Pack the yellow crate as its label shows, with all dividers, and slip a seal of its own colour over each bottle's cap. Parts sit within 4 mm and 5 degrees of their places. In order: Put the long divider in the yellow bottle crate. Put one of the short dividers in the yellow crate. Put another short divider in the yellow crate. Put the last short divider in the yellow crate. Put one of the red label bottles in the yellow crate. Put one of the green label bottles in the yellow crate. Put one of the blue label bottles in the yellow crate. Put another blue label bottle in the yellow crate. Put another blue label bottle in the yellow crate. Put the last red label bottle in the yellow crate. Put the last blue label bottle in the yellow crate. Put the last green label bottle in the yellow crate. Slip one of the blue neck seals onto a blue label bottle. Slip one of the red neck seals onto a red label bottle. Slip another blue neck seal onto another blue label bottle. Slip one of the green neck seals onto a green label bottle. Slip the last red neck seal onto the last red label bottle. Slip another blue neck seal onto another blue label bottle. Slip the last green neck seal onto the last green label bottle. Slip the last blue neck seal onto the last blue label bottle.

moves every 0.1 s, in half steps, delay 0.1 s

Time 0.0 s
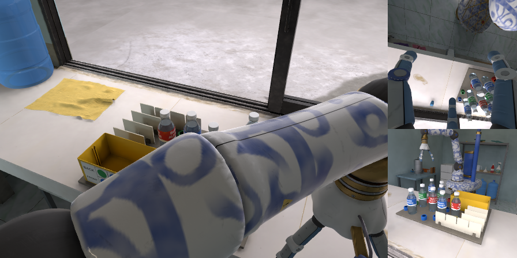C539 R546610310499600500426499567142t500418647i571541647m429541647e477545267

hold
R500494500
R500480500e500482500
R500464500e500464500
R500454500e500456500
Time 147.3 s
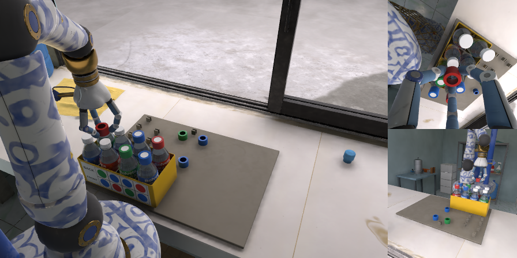C539 R432630410500600499544500590031t500477646i519512646m478512646e440531338

hold
R502500499
R502502499
R500516500
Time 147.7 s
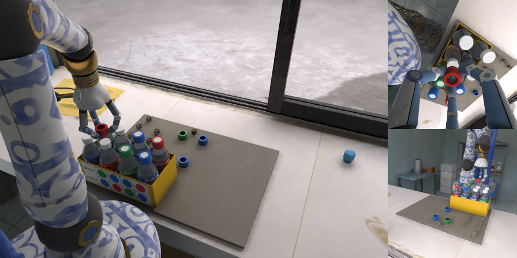C539 R432630410500600499544501590031t500477646i519512646m478512646e440531338

R498530501499500502500
R498534501
R500530500
R501526498
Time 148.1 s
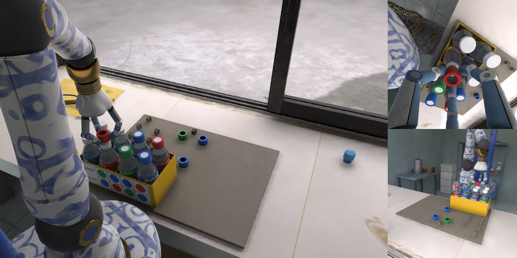C539 R431636410499600499544501590031t500477646i519512646m478512646e442531342

R500522500
R500520500
R500518500
R500514500
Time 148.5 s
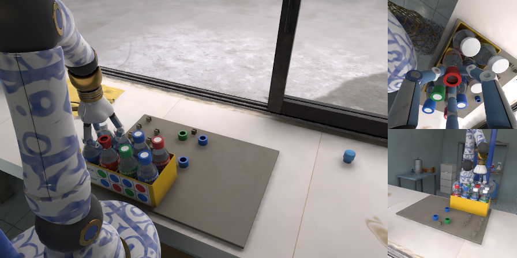C539 R431641410499600499544501590031t500477646i519512646m478512646e444532345

R500508500
hold
R500500500
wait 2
R500500500t500506498i493495497m507496497
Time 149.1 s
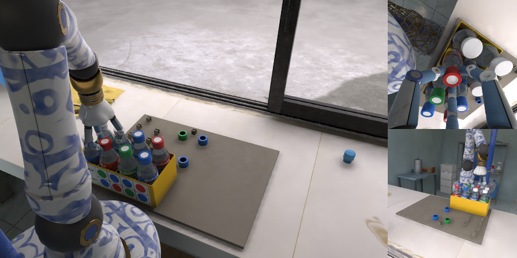C539 R431643410499600499544501590031t500477646i519511646m478512646e445532346

Rt500502499i498498499m502499499
Rt500499500i501500500m499500500
R500494500t500499500i501501500m499501500
R500476500t500498500i501501500m499501500
R502454499500504500500t500498500i502501500m498501500
R518440503500514500500t500494500i506503500m495503500
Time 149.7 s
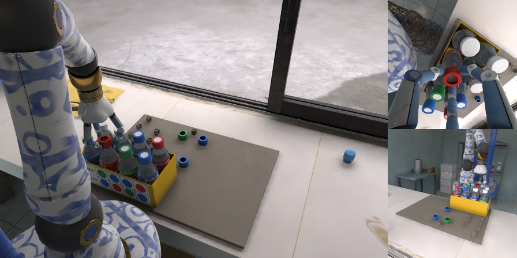C539 R431639411499600499544501590036t500475646i521513646m476513646e444532345

R536438511500522500500t500492500i508504500m494504500
R559456520500528500500m496503500
R578476526500534500500t500496500
R586498528500536500500i502501500
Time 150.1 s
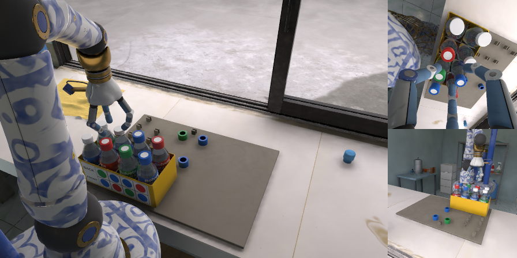C539 R441628414499600500559501581050t500467646i528516646m471517646e442531340

R586510528498536499500
R582520527499534498500
R578530526501534498500
R577538523502536499500
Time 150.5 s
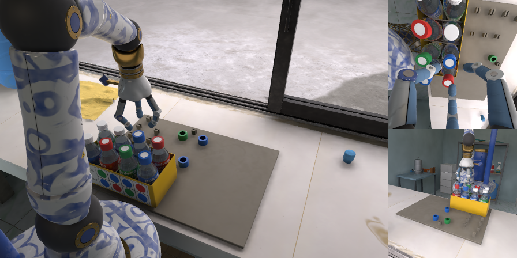C539 R461632420498600499581502559052t500466646i529517646m471517646e452533349

R576546525501536498500e551520538
R574558524501534498500
R568568523501532498500
R557578519502520499500
